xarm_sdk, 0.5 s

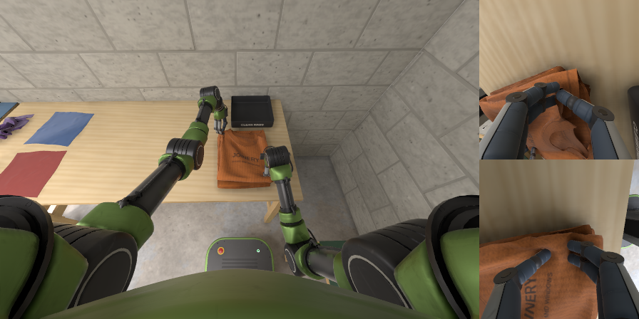R 486 -136 63, 0 0 -100, -100 2 0, 25, tips 0 -21 145, 12 21 146, -12 20 146. L 725 101 74, -34 -1 -94, 84 -45 -30, 0, tips 0 5 141, 12 -8 145, -12 -7 144. Base. Head 0 58. Camera 102 0 771, 53 0 -85, 0 -100 0
right.set_servo_cartesian([486.1, -136.0, 62.9, -179.9, 0.1, -91.4])
right.set_gripper_position(165)
right.move_thumb(0.0, -21.3, 145.1)
right.move_index(11.5, 20.7, 145.8)
right.move_middle(-11.5, 19.8, 146.2)
left.set_servo_cartesian([725.2, 101.3, 73.6, -162.3, 9.3, 64.6])
left.set_gripper_position(0)
left.move_thumb(0.0, 4.7, 141.0)
left.move_index(11.5, -7.6, 144.7)
left.move_middle(-11.5, -7.4, 144.4)
base.move(0.0, 0.0, 0.0)
head.move(0.0, 58.0)

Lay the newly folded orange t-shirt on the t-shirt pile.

right.set_servo_cartesian([529.9, -134.6, 103.0, -181.3, -0.2, -93.7])
right.set_gripper_position(185)
right.move_thumb(0.0, -23.7, 145.5)
right.move_index(11.5, 22.1, 146.6)
right.move_middle(-11.5, 21.6, 146.9)
left.set_servo_cartesian([726.1, 101.3, 73.2, -162.3, 9.3, 64.6])
left.move_thumb(0.0, -10.2, 132.9)
left.move_index(11.5, 7.3, 137.7)
left.move_middle(-11.5, 6.3, 138.1)
